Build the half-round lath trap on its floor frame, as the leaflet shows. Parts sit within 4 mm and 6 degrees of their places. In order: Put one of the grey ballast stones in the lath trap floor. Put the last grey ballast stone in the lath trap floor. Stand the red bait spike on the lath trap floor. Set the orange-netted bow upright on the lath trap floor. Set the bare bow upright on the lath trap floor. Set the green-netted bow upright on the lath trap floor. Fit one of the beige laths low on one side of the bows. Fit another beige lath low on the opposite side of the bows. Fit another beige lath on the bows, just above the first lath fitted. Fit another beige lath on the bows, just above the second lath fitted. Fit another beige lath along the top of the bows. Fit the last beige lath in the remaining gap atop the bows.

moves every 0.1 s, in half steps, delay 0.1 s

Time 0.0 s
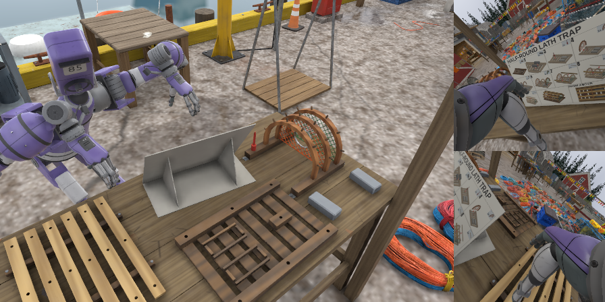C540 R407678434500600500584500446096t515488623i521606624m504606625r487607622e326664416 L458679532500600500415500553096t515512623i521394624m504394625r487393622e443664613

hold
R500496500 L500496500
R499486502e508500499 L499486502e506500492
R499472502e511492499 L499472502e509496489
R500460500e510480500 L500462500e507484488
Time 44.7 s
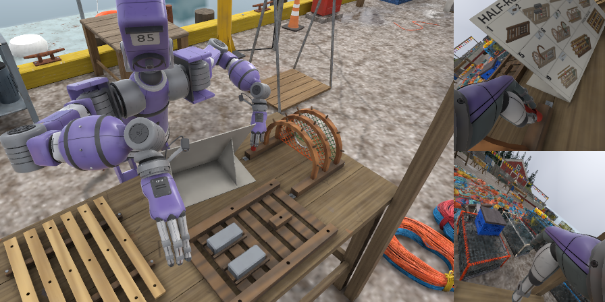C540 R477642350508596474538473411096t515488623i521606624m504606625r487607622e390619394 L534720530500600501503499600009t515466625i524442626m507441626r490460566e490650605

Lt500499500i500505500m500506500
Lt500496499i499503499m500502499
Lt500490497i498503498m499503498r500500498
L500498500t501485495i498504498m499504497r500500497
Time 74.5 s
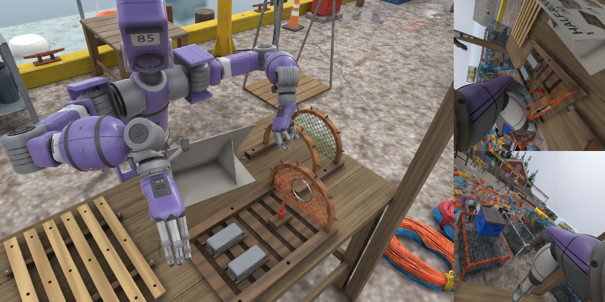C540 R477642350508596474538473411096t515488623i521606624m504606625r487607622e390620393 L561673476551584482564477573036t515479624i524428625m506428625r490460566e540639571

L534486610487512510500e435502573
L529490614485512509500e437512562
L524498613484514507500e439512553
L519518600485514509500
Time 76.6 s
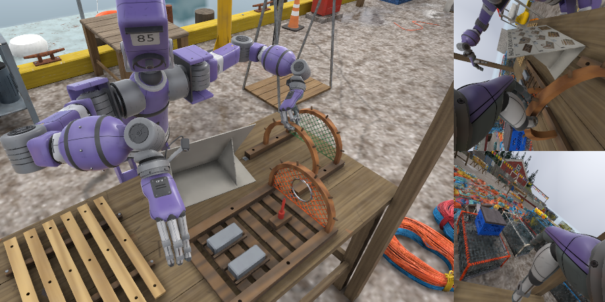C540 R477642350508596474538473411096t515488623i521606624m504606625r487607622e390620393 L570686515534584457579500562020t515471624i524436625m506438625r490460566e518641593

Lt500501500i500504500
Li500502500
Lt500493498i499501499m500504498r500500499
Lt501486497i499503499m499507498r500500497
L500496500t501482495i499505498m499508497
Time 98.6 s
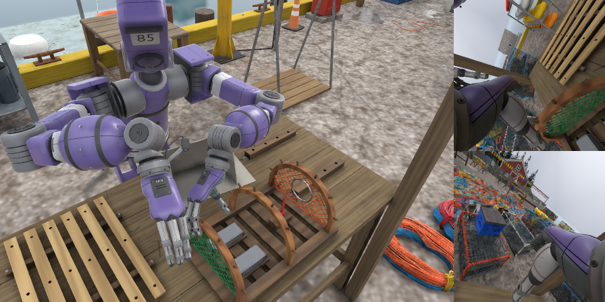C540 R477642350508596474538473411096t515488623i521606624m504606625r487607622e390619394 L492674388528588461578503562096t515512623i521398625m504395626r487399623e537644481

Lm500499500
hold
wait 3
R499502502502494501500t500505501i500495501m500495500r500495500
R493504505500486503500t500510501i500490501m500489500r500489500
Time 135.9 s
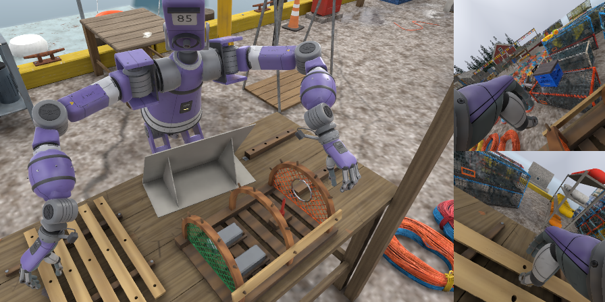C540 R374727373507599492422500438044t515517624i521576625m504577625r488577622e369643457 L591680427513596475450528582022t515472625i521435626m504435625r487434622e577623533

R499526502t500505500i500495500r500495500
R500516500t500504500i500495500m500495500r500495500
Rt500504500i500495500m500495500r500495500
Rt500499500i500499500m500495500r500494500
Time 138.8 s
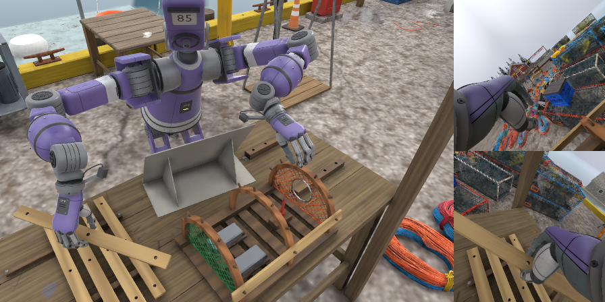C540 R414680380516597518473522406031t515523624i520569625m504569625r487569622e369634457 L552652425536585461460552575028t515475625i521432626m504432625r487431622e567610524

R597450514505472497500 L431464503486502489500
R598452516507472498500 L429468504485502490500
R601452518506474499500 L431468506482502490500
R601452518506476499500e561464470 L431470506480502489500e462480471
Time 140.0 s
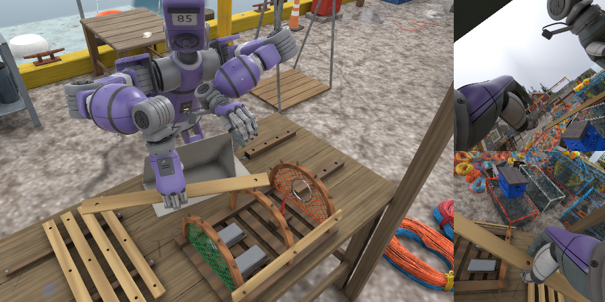C540 R476650392502593536525534409031t514523625i520569625m504569625r487569622e410615440 L513635425549551430478586547028t515475625i521432626m504432625r487431622e544601505

R583462516504476501500 L492508478484502492500
R557472513504480501500 L499510479489500494500
R531484507503486500500 L504510483493500496500
R512494502501492498500 L503506490
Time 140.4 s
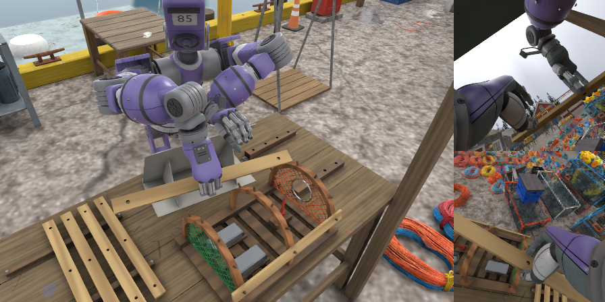C540 R493642395495592539540538416031t514523625i520569625m504569625r487569622e428611440 L511636421552540424484592537028t515475625i521432626m504432625r487431622e540605501

L501502496498500499500
hold
hold
hold
hold
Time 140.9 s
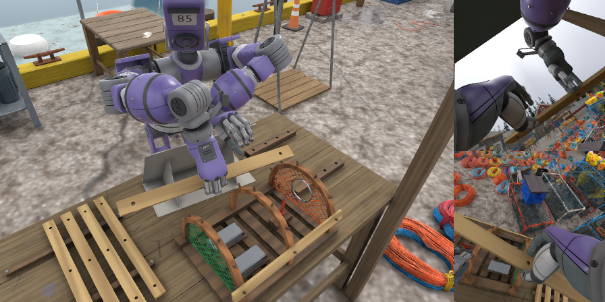C540 R494641395495592539543538418031t514523625i520569625m504569625r487569622e431611441 L512637420552538423485592535028t515475625i521432626m504432625r487431622e540606500

R498500499502500501500
hold
hold
R500498500
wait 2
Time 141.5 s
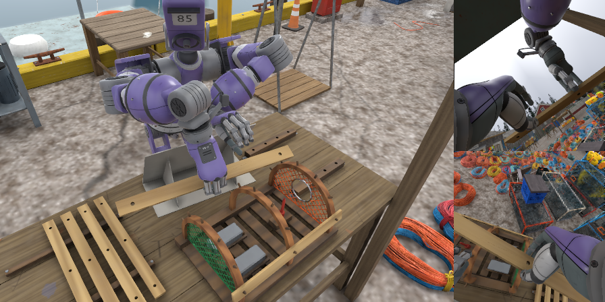C540 R494641395494591540543539418031t514523625i520569625m504569625r487569622e431611441 L512637420552538423485592535028t515475625i521432626m504432625r487431622e540606500

R500500500 L509508486498502499500
L519516474496502499500
L526522465496502499500e518538491
L525520463t500496500i500504500m500503500r500504500e525548492
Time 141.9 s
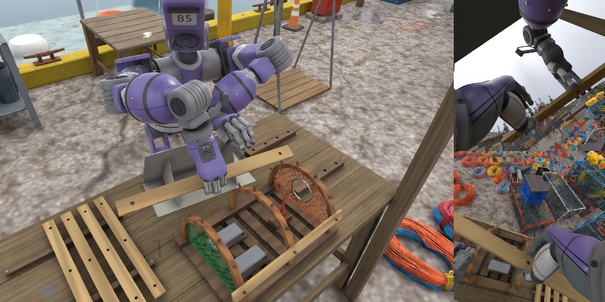C540 R494641395494591540543538418031t514523625i520569625m504569625r487569622e431611441 L513638418552537423486593535028t515475625i521432626m504432625r487431622e541608499

L523518465t500493500i500506500m500505500r500506500e525548495
L520514470i500507500m500505500r500506500e523542498
L512508482t500495500i500507500m500505500r500506500e514528499
Lt500495500i500507500m500505500r500506500e506512499
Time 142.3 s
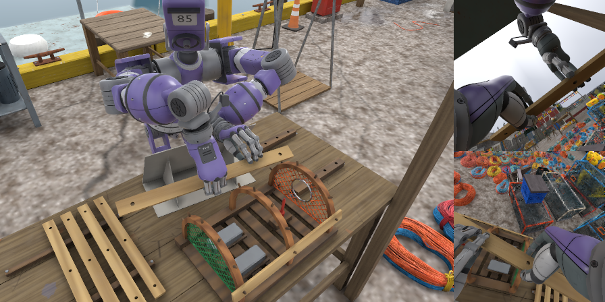C540 R494641395494591540543539418031t514523625i520569625m504569625r487569622e431611441 L518642411551536422486593534020t515470625i521436626m504435625r487436622e545617498

Lt500495500i500507500m500505500r500506500
Lt500495500i500507500m500505500r500506500
Lt500495500m500505500r500506500
Lt500499500i500502499m500505500r500505499
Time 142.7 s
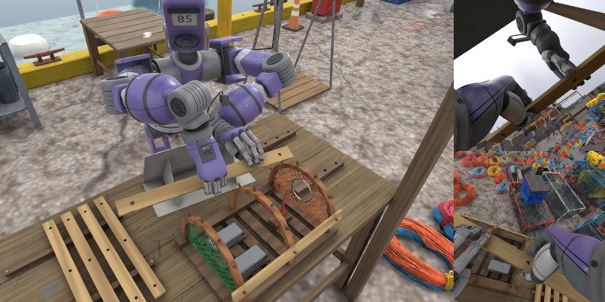C540 R494641395494591540543539418031t514523625i520569625m504569625r487569622e431611441 L519642409551536422486593534007t515465625i521444627m504442626r487444622e546619498

Lt500499499m500506500r501502499
Lt501491497i499507498m500501499r501502499
Lt501482495i499511497m500501498
Lt502476492i499514495m500503497
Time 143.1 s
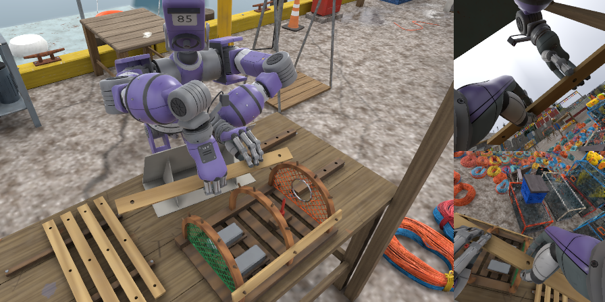C540 R494641395494591540543539418031t514523625i520569625m504569625r487569622e431611441 L519642409551536422486593534005t515466625i521446626m504447626r488447622e546619498

Rt500514497i500492499m500496499r500498500 Li499514494r500503499
Rt500505499i500497499m500499499r500499500
Rt500499500i500501500m500501500r500501500 Lm501504498
Rt500499500m500501500r500501500
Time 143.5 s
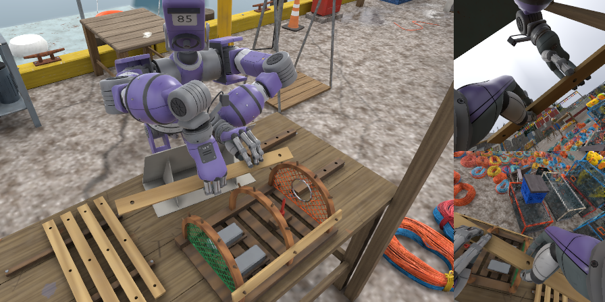C540 R494641395494591540543539418032t514523625i520569626m504570625r487569622e431611441 L519642409551536422486593534003t515464625i523447626m504446625r487446622e546619498

Rt500498500i500502500m500502500r500502500
Rt500498500i500502500m500503500r500503500
Rt500495500i500505500m500506500r500507500
Rt500495500i500506500m500506500r500507500
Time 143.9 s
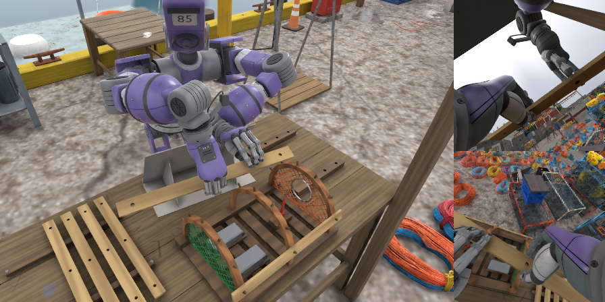C540 R494641395494591540543539418036t514520625i520572625m504572625r487572622e431611441 L519642409551536422486593534003t515465625i523447626m504446625r487446622e546619498

hold
hold
hold
Rt501500500 Lt502477491i497513495r501505498
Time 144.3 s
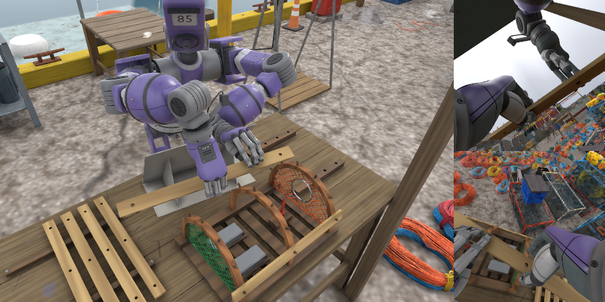C540 R494641395494591540543539418047t514516625i520578626m504578625r487578622e431611441 L519642409551536422486593534003t515465625i523447626m505446625r487446622e546619498

R500498500
R501484493
R502468488498500499500
R501460486493500496500
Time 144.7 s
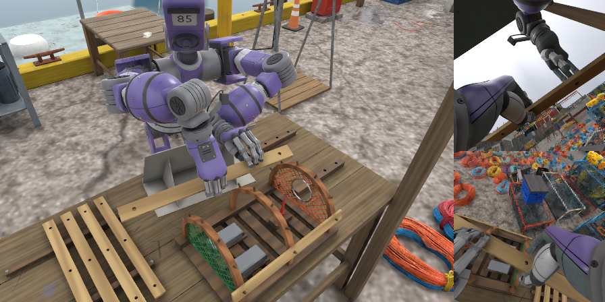C540 R494639394494591540543539418047t515516625i520578626m504578625r487578622e433611441 L519642409551536422486593534003t514464625i520447626m505446625r487446622e546619498

R497460487484500495500t500503500i501497500m500497500r500497500
R488466493476498491500t500506500i501495500m500495500r500494500e446480503
R480476502469498488500i500495500
R474488507466496485500t500505500i500494500m500495500r500494500
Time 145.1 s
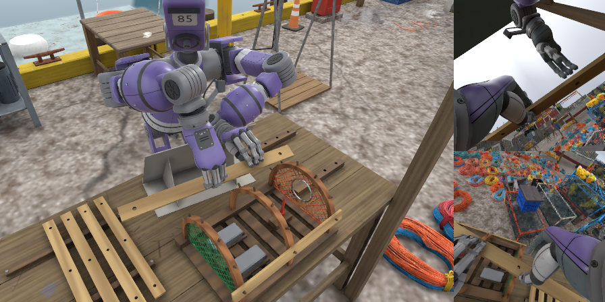C540 R494632392497595531544528415042t515518625i521575626m504575625r487576622e431607442 L519642409551536422486593534003t514464625i520447626m505446625r487446622e546619498

R473496511466496485500t500501500i500499500m501500500
R471500513466496485500t500506499i500496499m500498500
R469504516464496484500t500502500i500499500m500498500
R467506515467496483500t500504499i500497500m500499500
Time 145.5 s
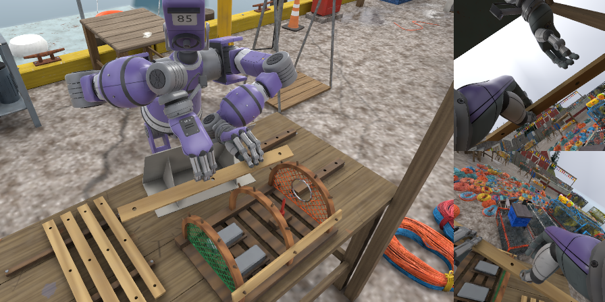C540 R488631393509600503548498413031t515524624i521570625m504572625r487570622e409608443 L519642409551536422486593534003t514464625i520447626m505446625r487446622e546619498

R467508515467496483500t500508498i500494499m500497499
R467510515467498483500t500499500i500501500m500499500e422530519
R467512515467500483500i500502500e427530523
R469510513467502483500 L500500500
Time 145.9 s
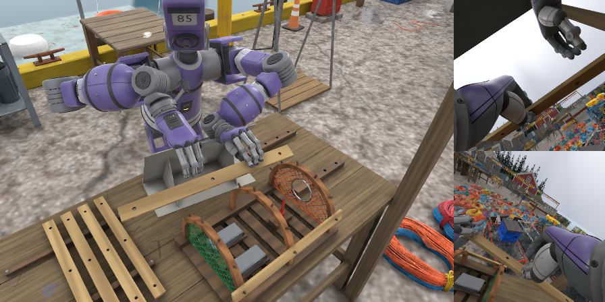C540 R481632395521595478548471417026t515528624i521567625m504569625r487570622e392615446 L519642409551536422486593534003t514464625i520447626m505446625r487446622e546619498

R470512512467502483500
R471512510467504483500
R471514510467506483500 Lt504477491m500503499
R472514509467506483500
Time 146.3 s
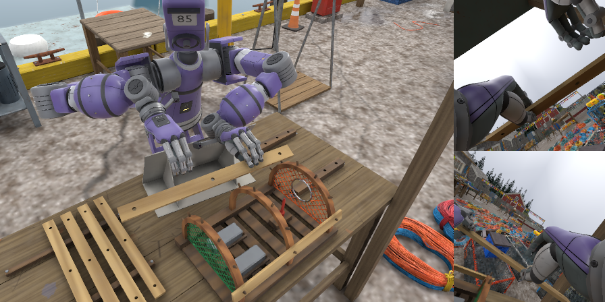C540 R476634397531584456541446426030t515524624i521569625m504570625r487570622e379622450 L519642409551536422486593534003t514464625i520447626m505446625r487446622e546619498

R474514507466508485500
R475514505466510485500
R479514504466510485500
R482514500466510485500
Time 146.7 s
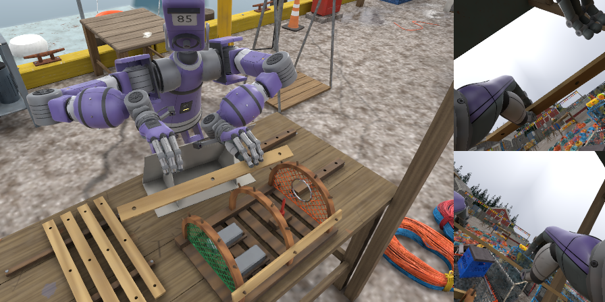C540 R471636397535570438531429438030t515524624i521569625m504570625r487570622e372631454 L519642409551536422486593534003t515464625i520447626m504446625r487446622e546619498

R486514499467510486500
R490514497467508486500
R492512494469508488500
R496512492475506490500e510508490
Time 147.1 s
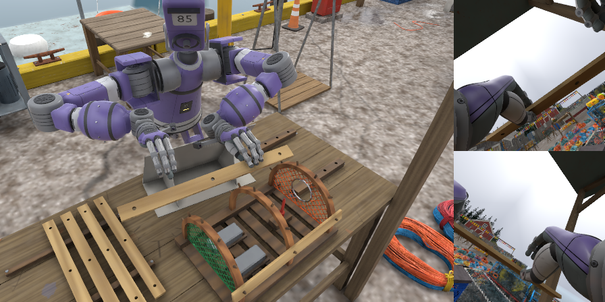C540 R468638397537549421519413455030t515524624i521569625m504570625r487570622e370636456 L519642409551536422486593534003t515464625i520447626m504446625r487446622e546619498

R502508491482502493500
R504502495
R501502498497502500500
hold
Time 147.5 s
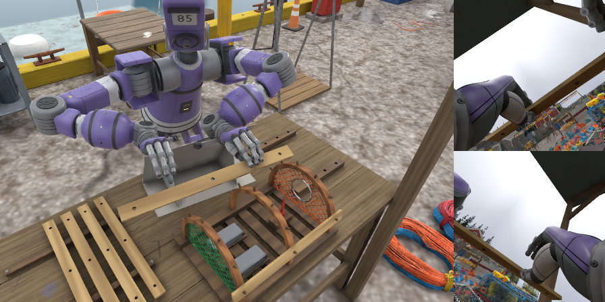C540 R468640395537536415514407466030t515524624i521569625m504570625r487570622e371638454 L519642409551536422486593534003t515464625i520447626m504446625r487446622e546619498

hold
R506510489497498497500
R511522478495496493500
R515524469495496493500
